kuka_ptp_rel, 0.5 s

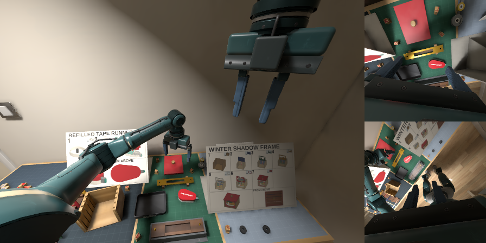R joints 138 14 -94 86 -45 100 -94, 352 -9 535, 1 0 -100, -21 -98 -1, 34. L joints 61 35 -55 86 65 -104 40, 520 220 190, 0 0 -100, 0 -100 0, 110. Torso joints 495. Base. Head 22 29. Camera 114 33 630, 81 32 -48, 37 -93 0

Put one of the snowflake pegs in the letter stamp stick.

R: PTP_REL {A1 -0.01, A2 0.06, A3 0.00, A4 0.04, A5 -0.01, A6 0.00, A7 -0.02}
SET_base({forward 12.7, left 31.0, turn_left -1.54})
